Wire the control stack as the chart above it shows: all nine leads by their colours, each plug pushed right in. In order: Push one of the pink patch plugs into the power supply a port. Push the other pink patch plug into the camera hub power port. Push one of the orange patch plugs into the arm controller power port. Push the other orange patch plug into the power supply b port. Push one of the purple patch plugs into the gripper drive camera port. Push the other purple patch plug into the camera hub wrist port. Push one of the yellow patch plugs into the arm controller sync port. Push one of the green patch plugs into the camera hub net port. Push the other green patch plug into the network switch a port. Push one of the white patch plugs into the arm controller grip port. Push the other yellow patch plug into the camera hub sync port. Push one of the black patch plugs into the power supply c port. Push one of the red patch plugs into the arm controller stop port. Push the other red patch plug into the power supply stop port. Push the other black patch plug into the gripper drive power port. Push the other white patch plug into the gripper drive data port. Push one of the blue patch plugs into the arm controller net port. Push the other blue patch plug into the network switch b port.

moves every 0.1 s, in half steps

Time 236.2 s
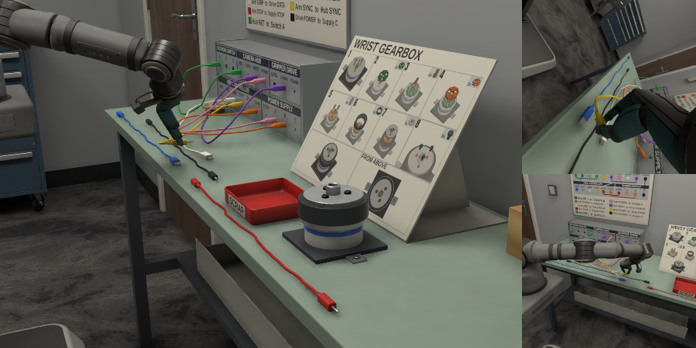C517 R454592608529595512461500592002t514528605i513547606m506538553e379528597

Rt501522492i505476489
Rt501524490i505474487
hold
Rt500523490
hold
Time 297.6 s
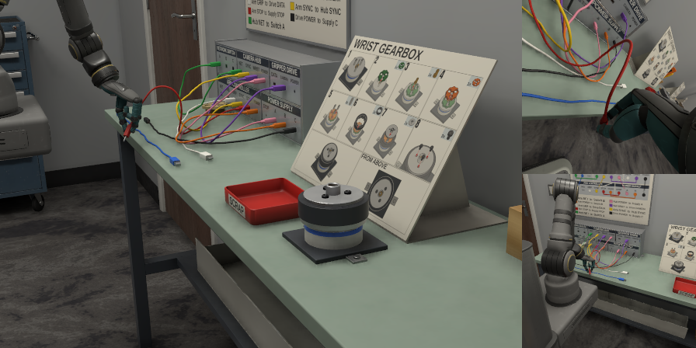C517 R422594649496599490593500464001t513529604i513547605m505538553e383478627

R540476495490458502500
R538480497490458502500
R536482497492458502500
R534486498492458500500
R533488498492458500500
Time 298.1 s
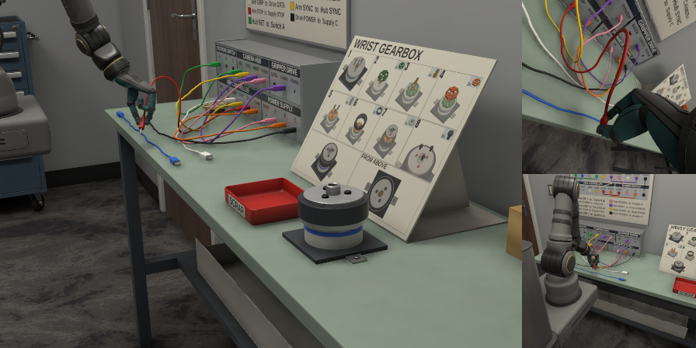C517 R430590648499598481600500497001t513529604i513547605m505538553e380476622

R533488500492458500500
R533490500494458499500
R531490501493458498500
R529492501493456498500
R530492503493456498500
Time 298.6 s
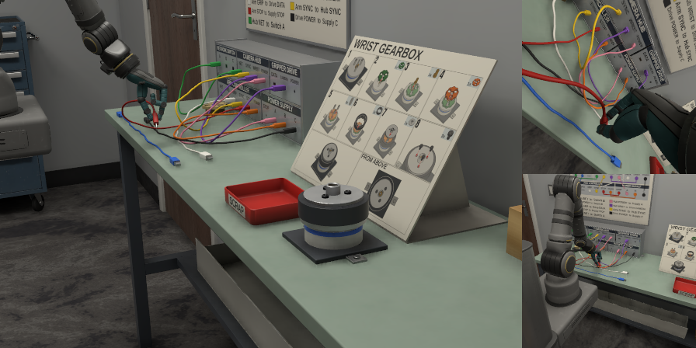C517 R437588648508597476595500531001t513529604i513547605m505538553e380475619

R530494505493458498500
R530494505491458496500
R528494506490458494500
R527496508492458494500
R527498508492460494500
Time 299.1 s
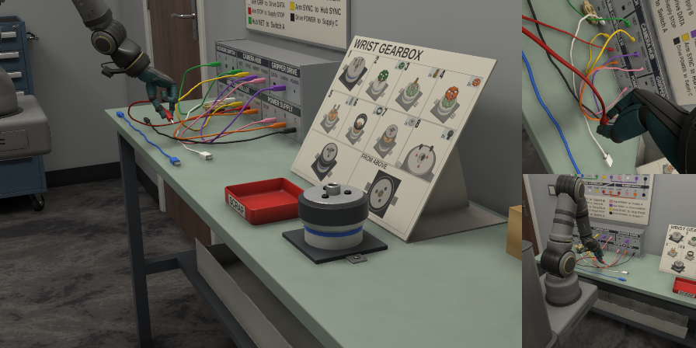C517 R444586650520595474579500561001t513529604i513547605m505538553e382475617

R527498508492458492500
R527498510491458490500
R525498510491458490500
R523500511491460490500
R523500511493460487500
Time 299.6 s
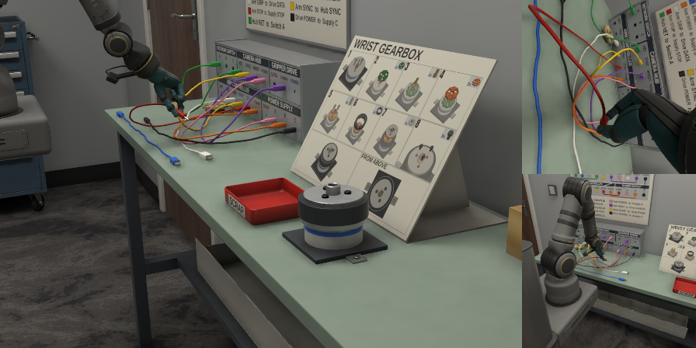C517 R450586652535590476555500583001t513529604i513547605m505538553e387477613

R526502512493460487500
R526504512494460485500
R526504512494460485500
R526504512496460484500t503522491
R526506514496460484500
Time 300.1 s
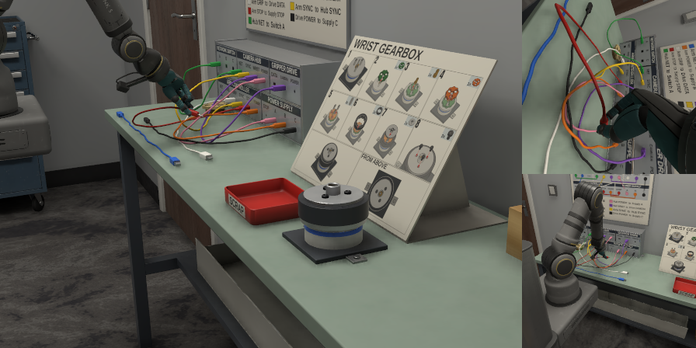C517 R457587655552584486526500596001t513529604i513547605m505538553e394481606

R526508514496460482500
R526510514498460482500e542540445
R528512516500460482500e543548438
R530512515502460481500e542556436
R531514517502460481500e540564437
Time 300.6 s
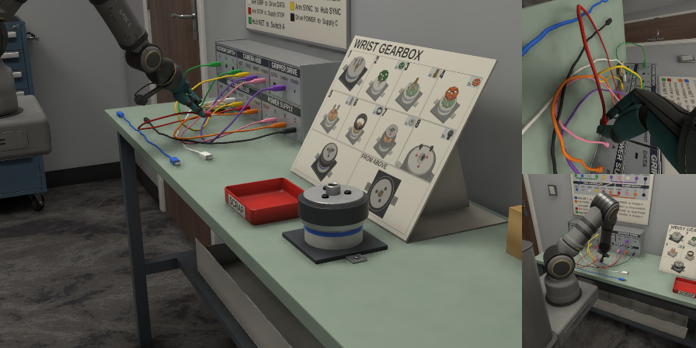C517 R463589660565576503494500600001t513529604i513547605m505538553e403491595

R529514518504462481500
R528516516504462481500
R525516517506464482500
R520516516505470485500
R521508509503478487500
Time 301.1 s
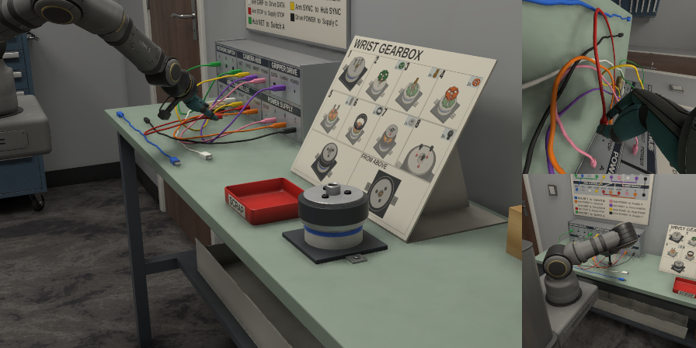C517 R469593664571566524467500595001t513529604i513547605m505538553e410514576

R516500500504488491500e482664424
R509496496t504523491e480602460
hold
R500500502
hold
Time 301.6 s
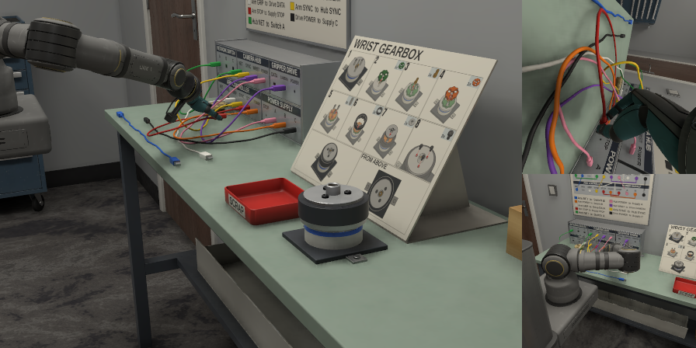C517 R471593664572564528464500593001t513529604i513547605m505538553e407536566

hold
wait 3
R499500502
hold
R499500502
hold
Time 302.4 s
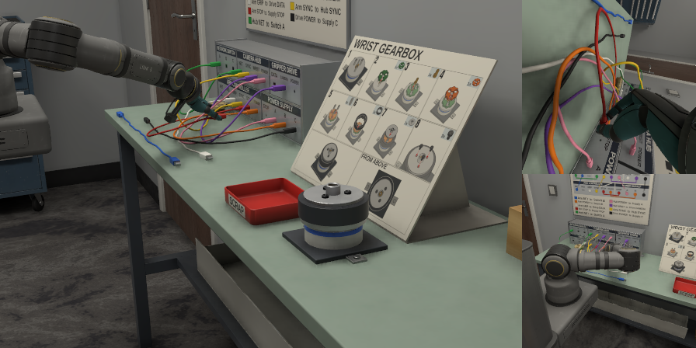C517 R471593665572564528464500593001t513529604i513547605m505538553e408535566

hold
R520506516499494502500
R538512530497490505500
R550516544498486507500
R548514544497488505500
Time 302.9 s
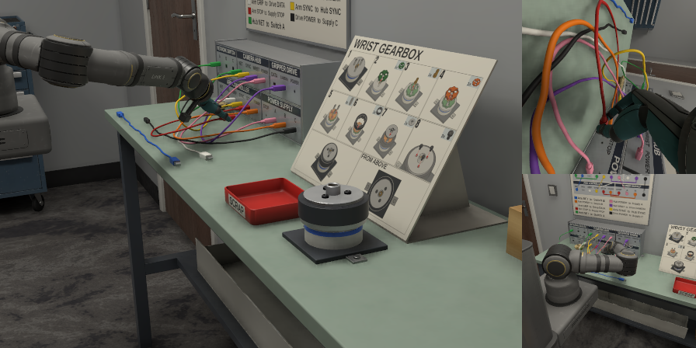C517 R477595670568566532458500591001t513529604i513547605m505538553e410544571

R544514547497492503500
R540512546499496502500
R537510545
R536508539
R532506529t502524490i505477489
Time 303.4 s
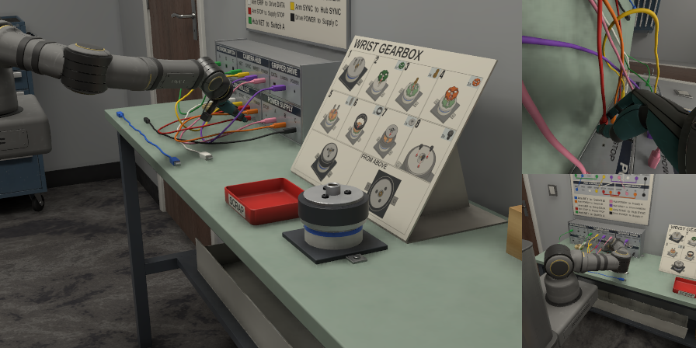C517 R486598680566568533455500589001t513529604i513547605m505538553e416550585

R529502518
R521500509
R514498505
R507498502
hold
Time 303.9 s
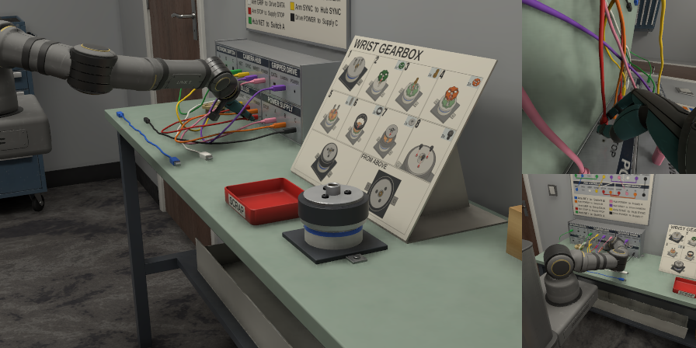C517 R490598683566567533455500589001t512529604i513547606m505538553e417551591

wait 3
R506498501500500498500
R511498502501500498500
R514500505501500498500
R514500505
R514500505
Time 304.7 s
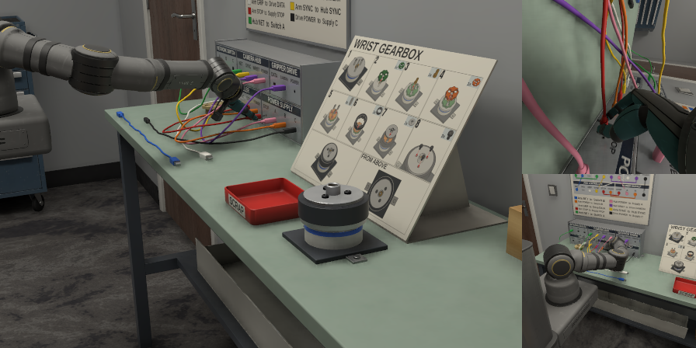C517 R492598683567566533455500589001t512529604i513547606m505538553e417551593

R511500504
R509500502
hold
R504498499
hold
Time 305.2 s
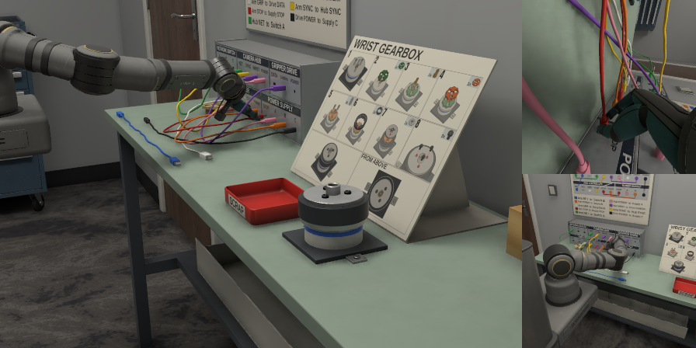C517 R493598684567566533455500589001t513529604i513547606m505538553e418552595

hold
R509500502t503527488i505473486
R515500505t504531485i507470483
R520498506t504531484i507469482
R520498507t504531484
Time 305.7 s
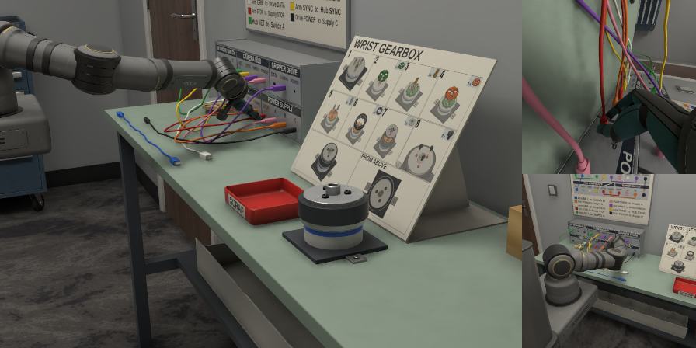C517 R495598684567566534455500589000t514529604i513547606m505538553e418552597

R524498507
R526500506
hold
R517500502
hold
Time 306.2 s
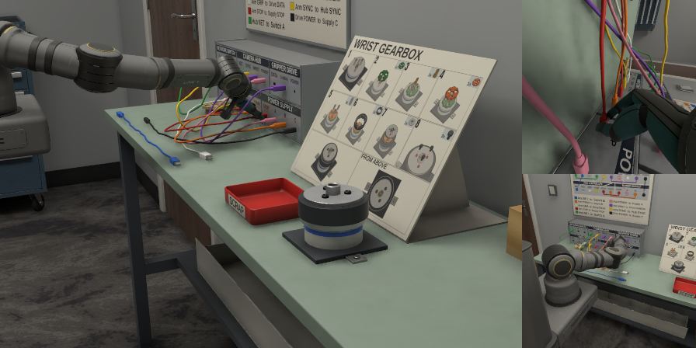C517 R497597685566567534455500589000t516530604i513548606m505538553e418552600

hold
hold
R504500499
R493500498
R491500496
hold
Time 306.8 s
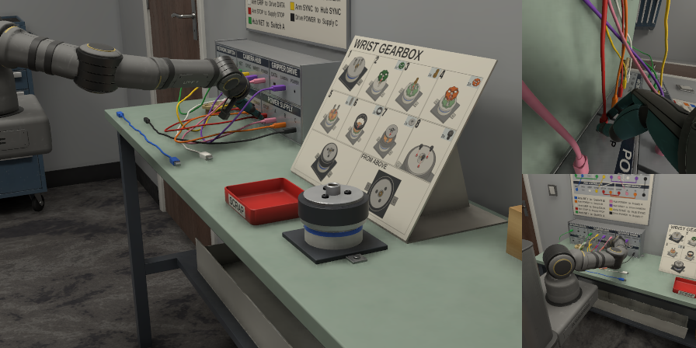C517 R496597685567566533455500590000t514530604i513548606m505538553e418551598

hold
hold
R498500500t502524489i505475487
R500500500t501508497i502491497
Rt500499500i500501500
Rt500499500i500501500
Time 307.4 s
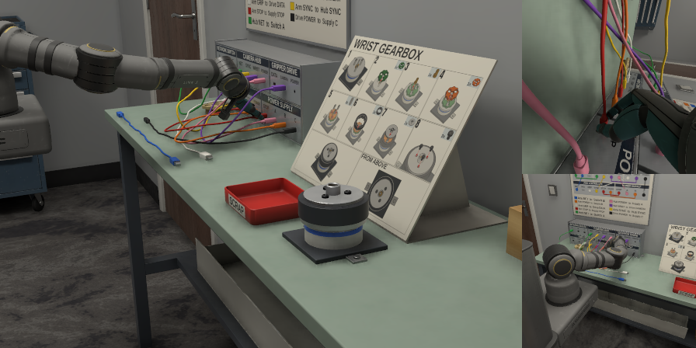C517 R496597685567566533455500590002t514529604i514549606m505538553e418551598

R498498500t500499500i499501500
R495494497t500498500i499502500
R483484488t500495500i499506499m500500501
R467474475t499494500m500501503
R448476455t499497500i500504499m500499506
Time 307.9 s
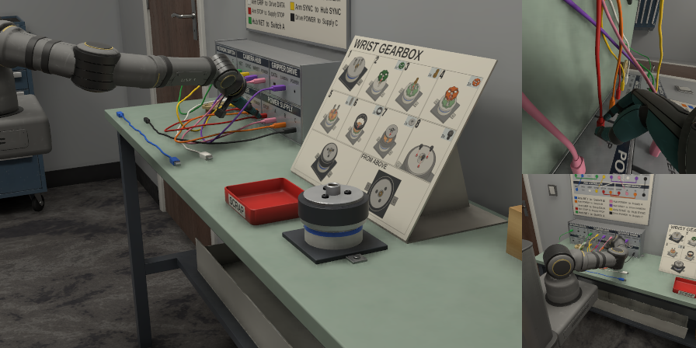C517 R493595683567566533455500590010t514524604i513554606m505538554e418550593

R436484439m500497505
R429486428m500499505
R427478429m500500504
R427464435499502502500
R428452447498506507500
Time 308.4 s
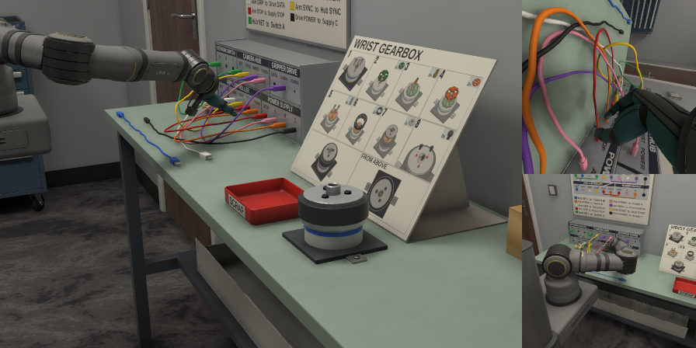C517 R477590668568566533456500590011t513523604i513556605m505536561e410541571

R436442472494516516500
R448438498491524523500
R461440520490530527500
R472442527492532529500
R474446531495532530500
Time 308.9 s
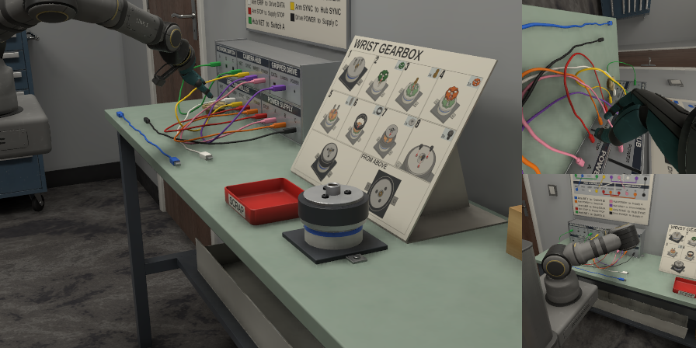C517 R465577667560578516474500596011t513523604i513556605m505536562e407511573

R473452533497532530500
R470460536497532530500
R468470538497532530500
R464480539499532529500
R461488542501532529500
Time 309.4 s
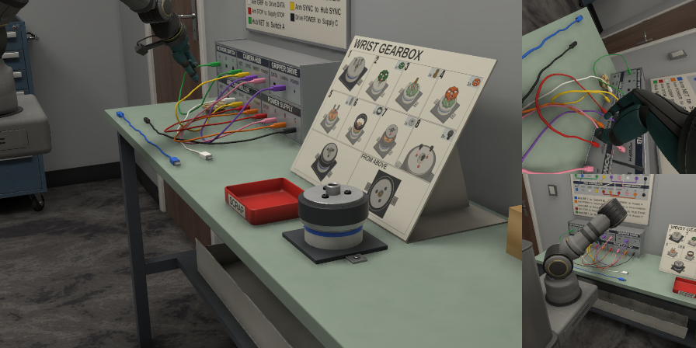C517 R458569674542591501500499600011t513523604i513556605m505536562e403493587

R459494543503532528500
R459496545505532528500
R459498545507534529500
R459498545509534529500
R457500543509532529500
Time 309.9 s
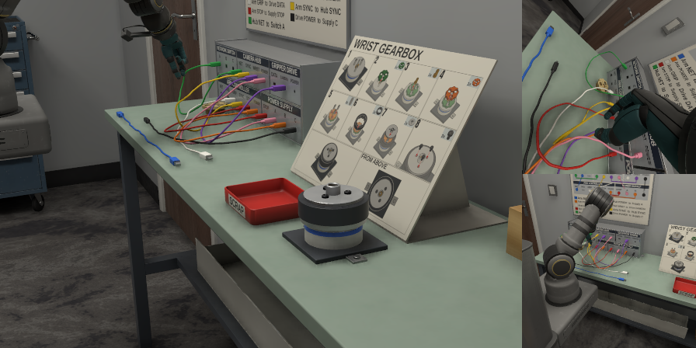C517 R447569685520598496526498596011t513523604i513556605m505536562e400486600

R458500541510532526500
R460502538510532526500
R462506538512532526500
R465512535514532525500
R468518530516532525500
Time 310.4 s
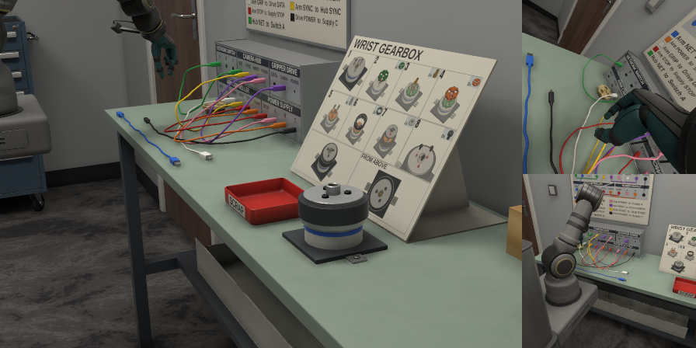C517 R437570694499600503551498586011t513523604i513556605m505536562e396483609

R471524525518532522500
R475530523520532522500
R477534522520532522500
R479538517521532520500
R481542515521532520500
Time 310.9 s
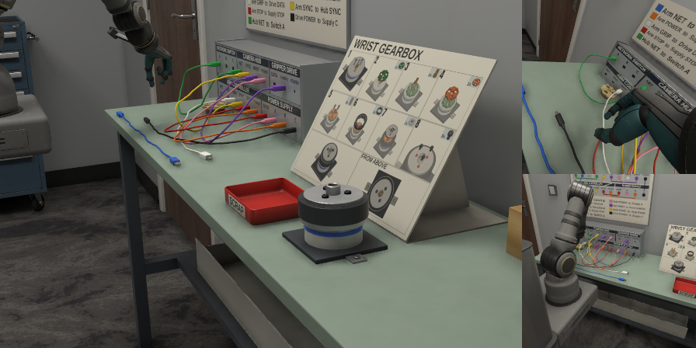C517 R431577700484597520572497570011t513523604i513556605m505536562e392482620

R482544512523532517500
R484548512523532517500
R484548512524532515500
R484548512526534512500
R484546510525532510500
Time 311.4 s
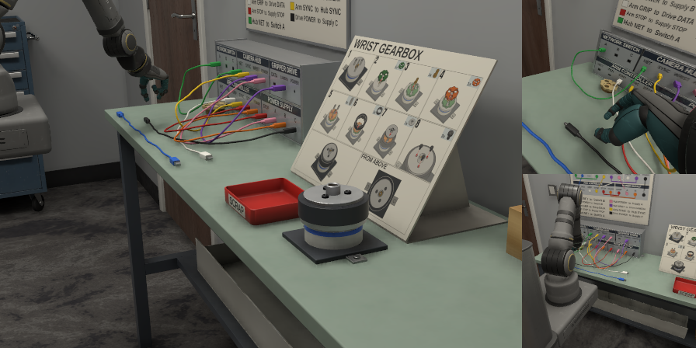C517 R427588704480588543587497549011t513523604i513556605m505536562e389484633

R487538507521526509500
R491528504514518507500
R496514501507510502500
R498506500
hold
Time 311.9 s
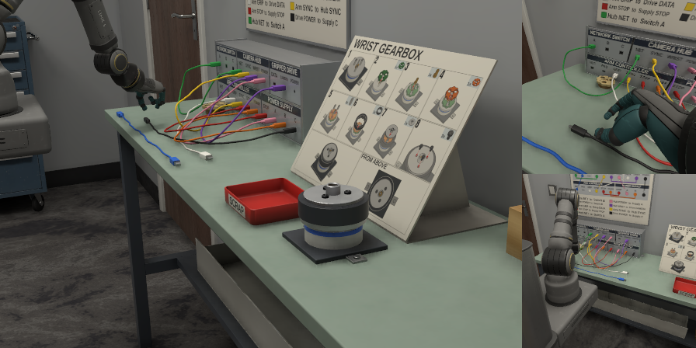C517 R425593706483582554593496536011t513523604i513556605m505536562e390488638

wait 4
R501498498
hold
R501498498
hold
hold
R490514517
R480530536
R475540543
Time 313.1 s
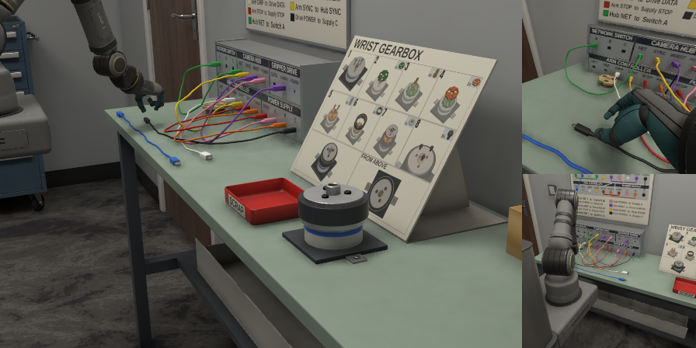C517 R423596709483582554593496536011t513523604i513556605m505536562e390490641

R480540536
R488538519
R496532507e501528522
R500520500
hold
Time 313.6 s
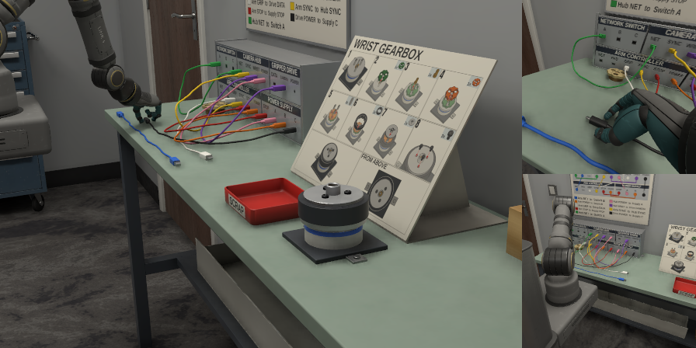C517 R421604714483582554593496536011t514523604i513556605m505536562e390497647

hold
Rt498500500
hold
Rt498502500i500498500
Rt499504500i500496500
Ri500496500
Rt499505500i500496500
Rt498505500i500496500
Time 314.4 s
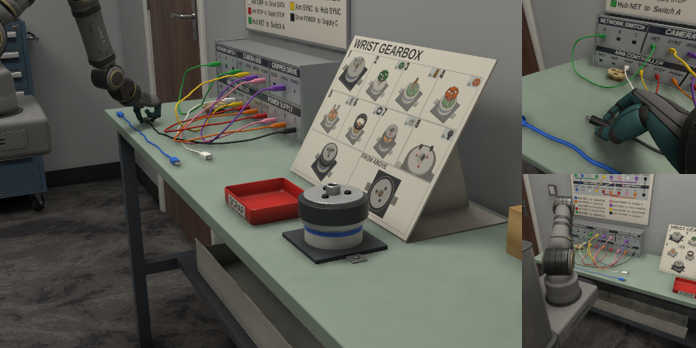C517 R420604714483582554593496536006t514525605i513552605m505536562e390497647

Rt498505500i500496500
Rt498506500i500495500
Rt498503500i500499500
Rt499510497i501491497m500500499
Rt500519492i503483492m500500497
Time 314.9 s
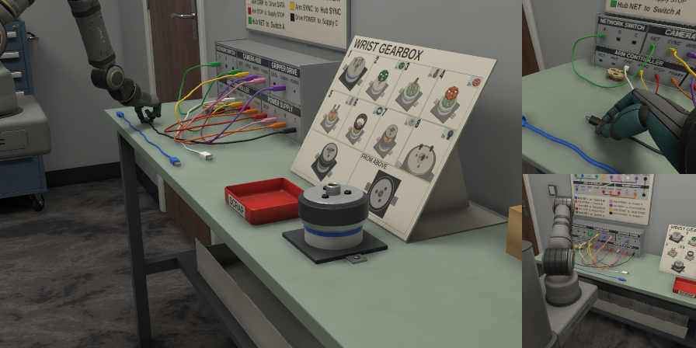C517 R420604714483582554593496536002t515528605i513549606m505537562e390497647

Rt501525488i505477488
R502492500m500500497
R502482500t501525489m500500497
R502464500t501521491i504481491
R500456500t499514495i502487495m500500497
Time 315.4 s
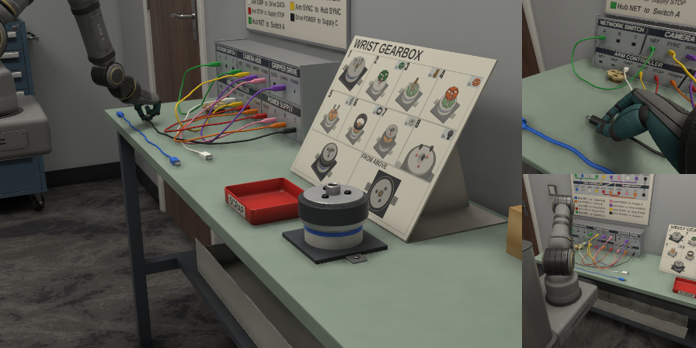C517 R421601714483582554593496536000t515530605i513548605m506537557e389495646

R500464498t499512496i502490496
Rm500500498
Ri502489496m500500498
Rt501512496m500500498
hold
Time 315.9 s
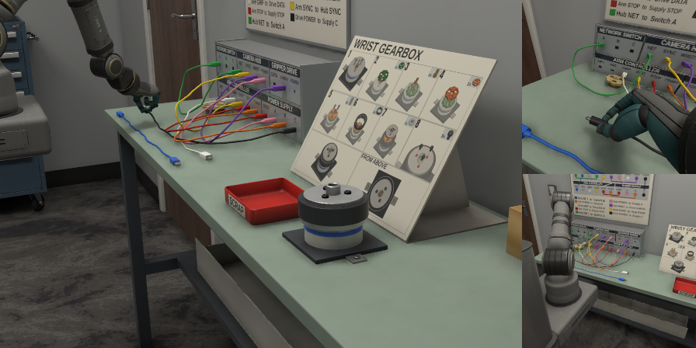C517 R420597714483582554593496536001t513530604i514549605m506537554e387492644

R503494495500502500500
R515474476500516502500
R528452452500530502500
R534436436500540500500
R537432431498542500500t501514495i502486495m500501499
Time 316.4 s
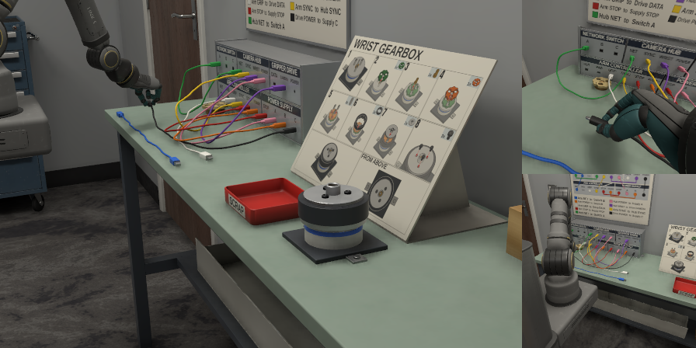C517 R424590707491582556598496521001t514530604i514549605m506537553e383486640

R539436429498542500500t502516494i503484494
R542444426499542502500t502519493i503482493
R545454423498544500500t502521492i503480491
R549464420498544500500t503523490i502478489
R550472416498544500500t504523490i501476488
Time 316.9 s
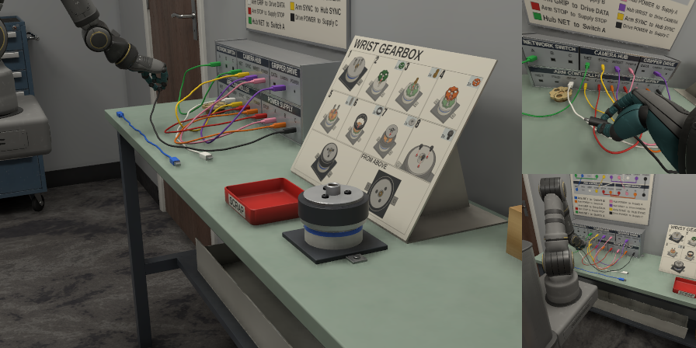C517 R434577690509583556599497488000t513530604i515549606m506538552e372477633

R553478413499542502500
R553480413499542502500i505477489
R554480415498542500500
R556482417498544500500
R561484420498544500500
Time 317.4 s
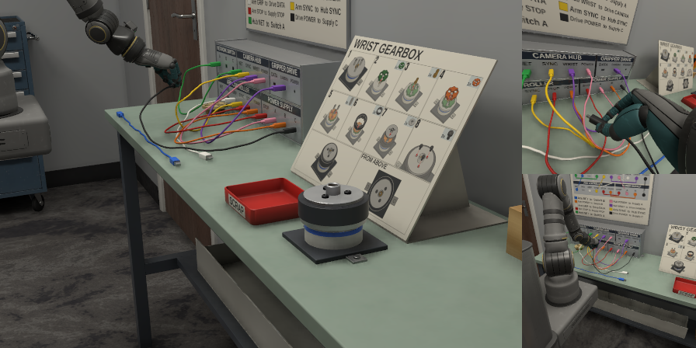C517 R447573671526583549590498456000t516530605i513548605m506538552e370475628

R566490424499544502500
R571494427499544502500t501521491i504480491
R574498433500542500500t500514495i503487495
R577500436500542500500t499511496i502489496
R580500438500542500500
